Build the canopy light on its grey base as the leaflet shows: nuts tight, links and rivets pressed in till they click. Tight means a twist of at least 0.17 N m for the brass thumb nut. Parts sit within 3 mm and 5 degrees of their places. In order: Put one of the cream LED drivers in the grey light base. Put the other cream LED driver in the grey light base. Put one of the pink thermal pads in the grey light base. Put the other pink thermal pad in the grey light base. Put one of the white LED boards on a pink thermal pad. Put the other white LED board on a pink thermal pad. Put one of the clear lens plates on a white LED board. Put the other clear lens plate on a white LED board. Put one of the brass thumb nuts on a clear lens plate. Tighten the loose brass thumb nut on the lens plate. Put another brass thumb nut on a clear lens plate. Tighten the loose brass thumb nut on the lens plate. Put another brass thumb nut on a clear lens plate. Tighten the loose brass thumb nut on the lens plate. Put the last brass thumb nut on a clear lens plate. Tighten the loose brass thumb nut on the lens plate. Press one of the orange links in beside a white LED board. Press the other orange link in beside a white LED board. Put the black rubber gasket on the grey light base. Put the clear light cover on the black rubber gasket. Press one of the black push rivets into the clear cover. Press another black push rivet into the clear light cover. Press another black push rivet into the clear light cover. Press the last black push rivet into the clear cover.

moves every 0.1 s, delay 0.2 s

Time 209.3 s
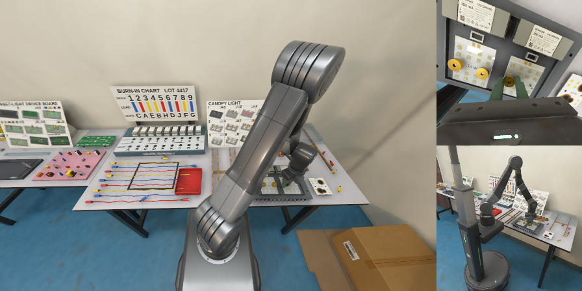C546 R587665344500600500594500534024e545526327 E500545

hold
hold
R499499499500501500510
R499499499500501500508
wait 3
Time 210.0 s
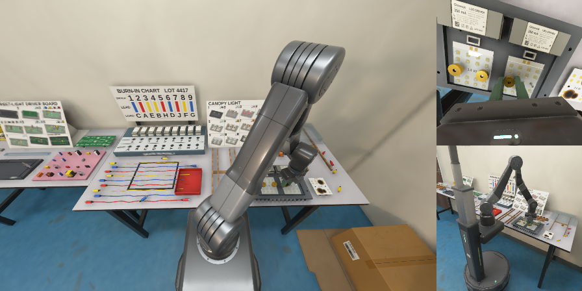C546 R586665344500600500594500533024e545526327 E500545

R500500500500500500500
hold
hold
hold
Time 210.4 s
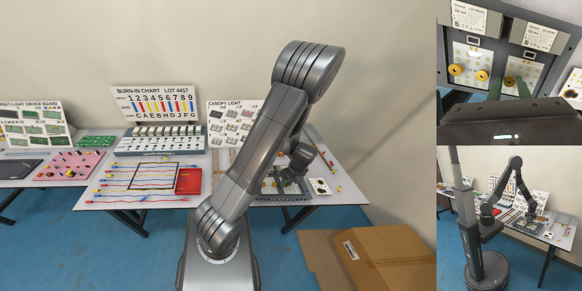C546 R587666344500600500595500532032e545526327 E500545

hold
R499499499
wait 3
R499488500
R502477504500499500500
R514475517500494500500
R526478531500489500500
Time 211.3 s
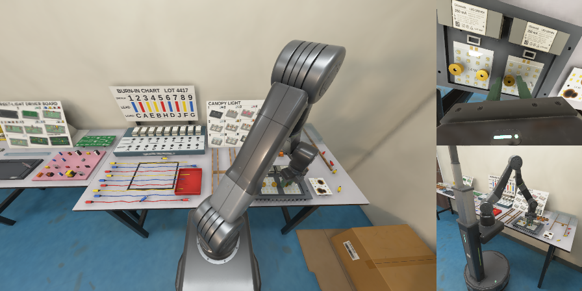C546 R587662344500600500595500533032e542523324 E500545

R534485540500487500500
R536492544500486500503
R537496545500486500500
R537498544500485499500
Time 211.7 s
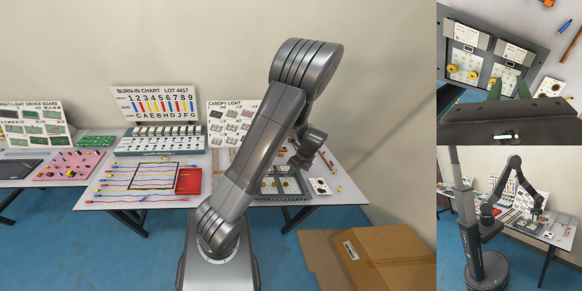C546 R599654358499600500588500548032e546528330 E500545

R537499544500485499500
R537499544501486500500
R537499544501486500500
R537500544501485499500
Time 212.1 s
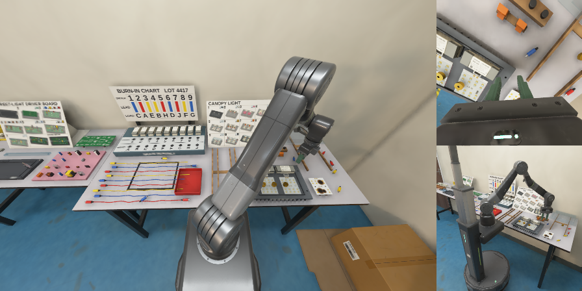C546 R616653379499600499575501567035e556540340 E500545

R536501543501486499500
R535502541500486499500
R534505539500487499500
R531509536501488499500
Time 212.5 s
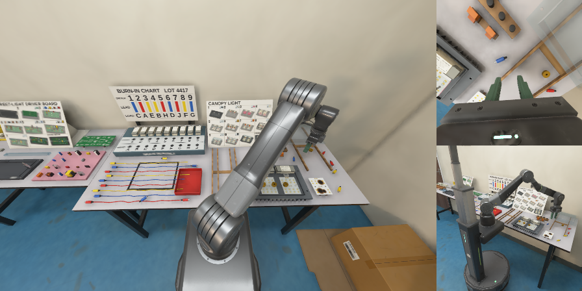C546 R633654398499600499558501581035e565559352 E500545

R521513525501492500500
R511514513501496500500
R504507505501498499500
hold
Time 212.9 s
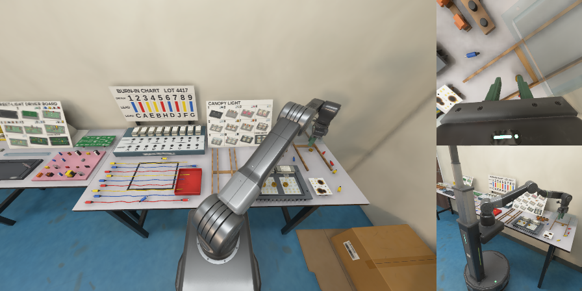C546 R644659411499600499545501589035e571580359 E500545

hold
R499500499
B500499500
B500491500
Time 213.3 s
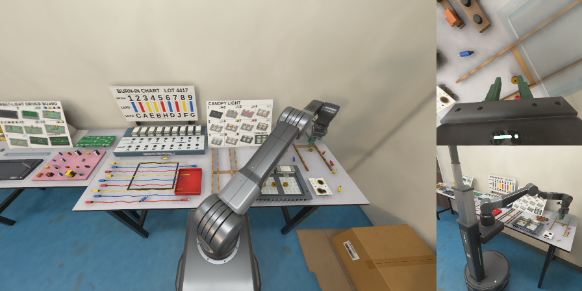C546 R645660412500600500544500590035e572581359 E500545

B501480500
B501474500
B501480500
hold
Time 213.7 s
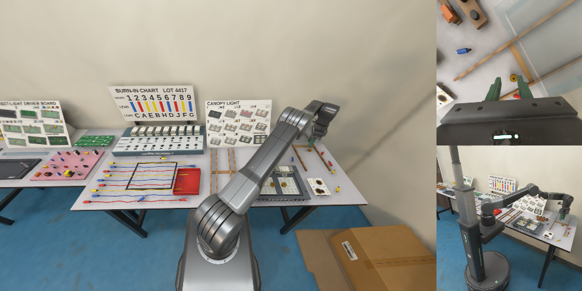C546 R645661412500600500544500590035e572581359 E500545

hold
hold
hold
hold
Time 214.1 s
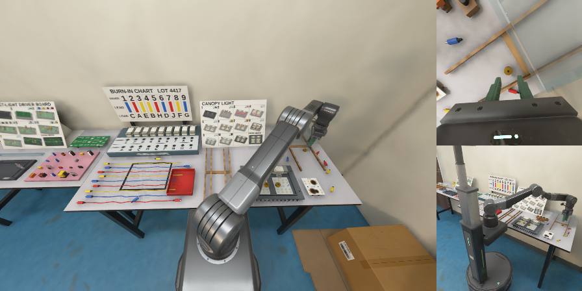C546 R645660412500600500544500590035e572580359 E500545

hold
hold
R499509499
R498520498
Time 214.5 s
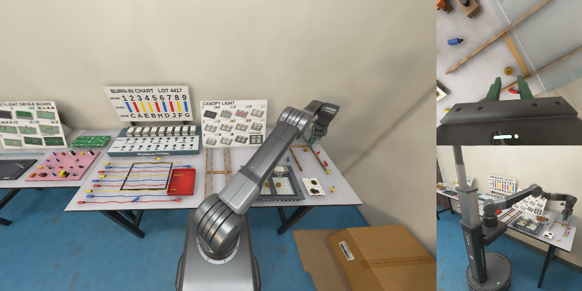C546 R645661412500600500544500590035e572581359 E500545

R498526498
R499525498
R499521498
R499515499
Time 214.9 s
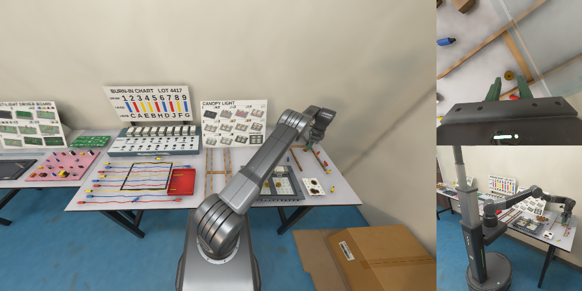C546 R645671412500600500544500590035e572585360 E500545

R499507500
hold
hold
R499498499500500500480
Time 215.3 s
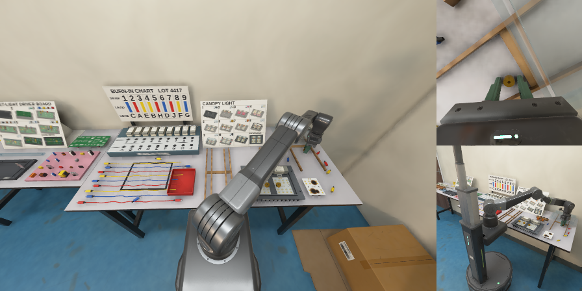C546 R645676412500600500544500590035e573588361 E500545

hold
R499499499
hold
hold
hold
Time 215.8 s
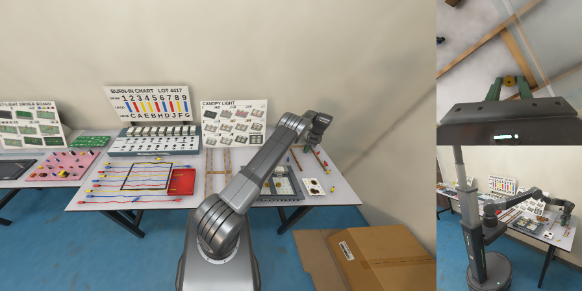C546 R645676412500600500544500590025e573588361 E500545

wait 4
R498498498
hold
hold
hold
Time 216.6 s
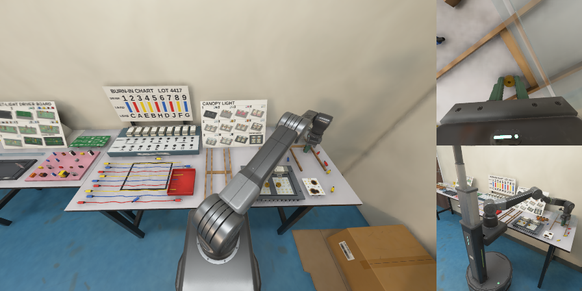C546 R644676412500600500544500590023e573587360 E500545

R499487499500499500500
R498475497500497500500
R495465493501490500500
R491463488500482500500
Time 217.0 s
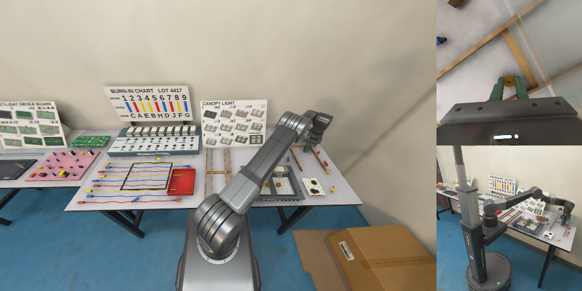C546 R644672412500600500543500590023e572583360 E500545

R488468484500476500500
R486476482500472500500
R485482481500469500500
R484486480500467500500
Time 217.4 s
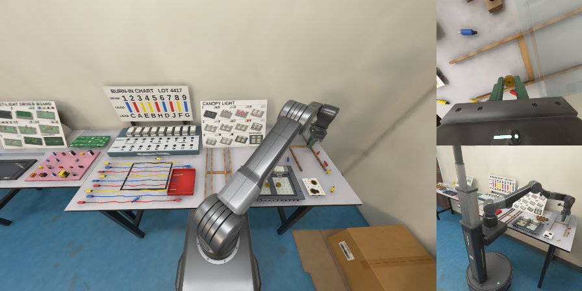C546 R641658406500600500514500599023e568567355 E500545

R483489478499465500500
R482491477499463500500
R481493476500461500500
R481495476500460500500
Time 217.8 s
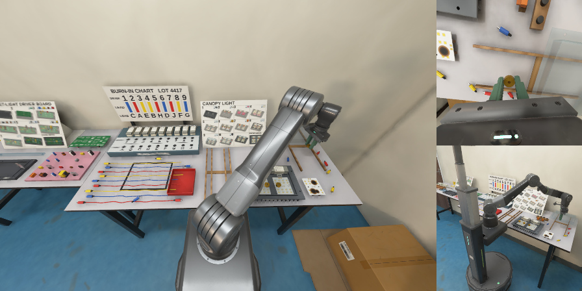C546 R634653398500600500462500592023e563554349 E500545

R480496475500458500500
R479498474500457500500
R479498473500456500500
R479499473500455500500
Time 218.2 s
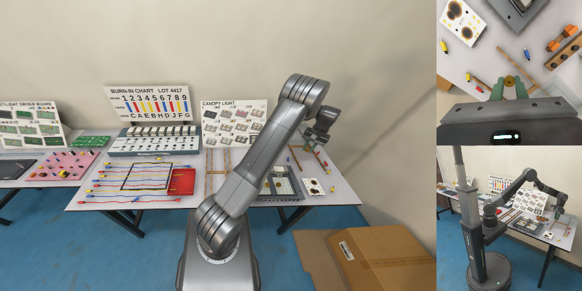C546 R625651387500600501414500552023e558543342 E500545

R479499474500455499500
R479499474500455499500
R479498473499455500500
R479499473499456500500
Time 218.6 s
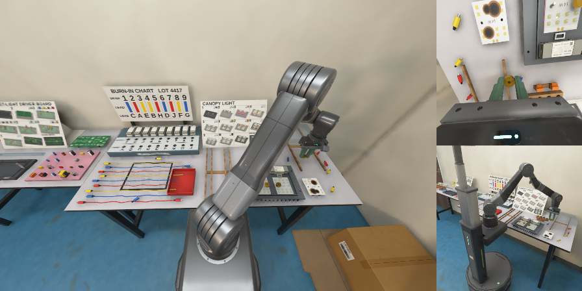C546 R616651375500600501401501485023e552535335 E500545

R479500473500456500500
R479500473500455500500
R479500473500455500500
R479501473500455500500
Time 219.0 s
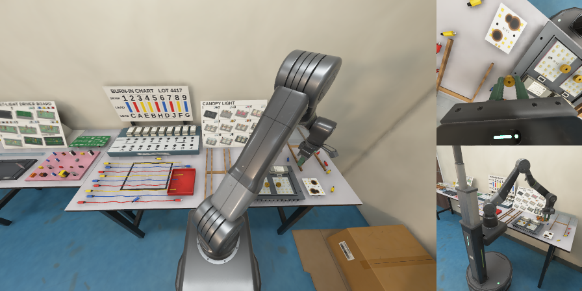C546 R606651362500600501440500420023e548528329 E500545

R479503473500455500500
R479505474500455500500
R479508474500456499500
R480513475500459499500
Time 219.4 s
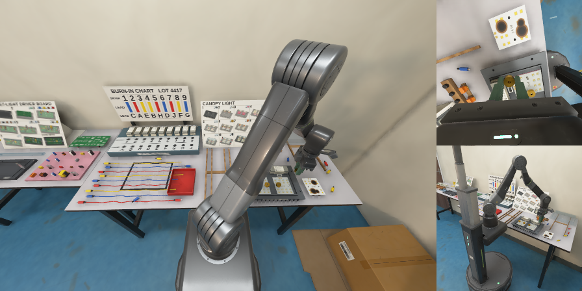C546 R597653351500600501506501400023e543523324 E500545

R486517483500472500500
R493518492499486500500
R497512497499495500500
hold
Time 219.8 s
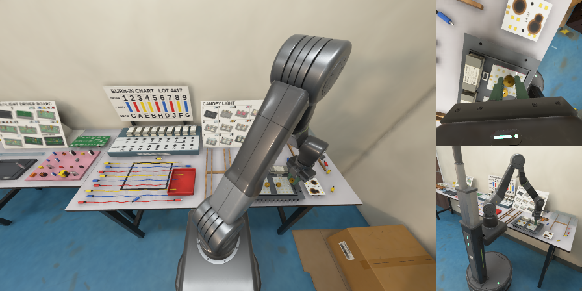C546 R591659343500600501546501411023e544524324 E500545

hold
hold
hold
hold
R500499501
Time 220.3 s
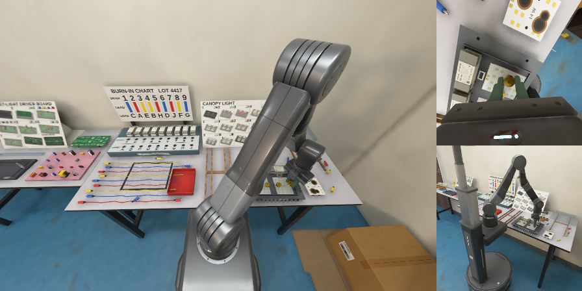C546 R591661343500600500548500412023e545524324 E500545

R500500501
hold
hold
hold
R499502499
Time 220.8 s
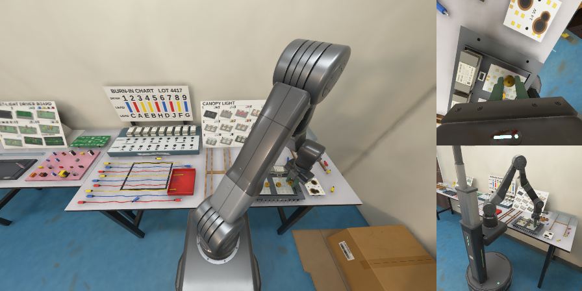C546 R591662343500600500548500412023e545525324 E500545

R499505499500499500500
R499506500
R499506500
hold
hold
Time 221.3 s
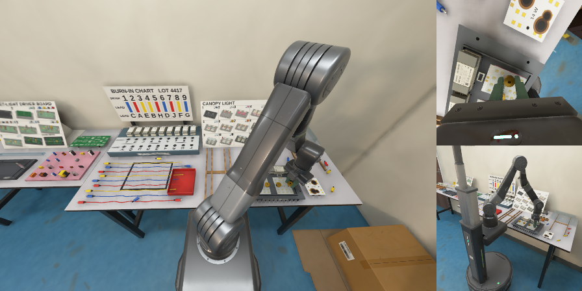C546 R591664343500600500549500413023e547526326 E500545

R499500499500523500500
R499500499500547500500
R499500499500554500500
R499500500500554500500
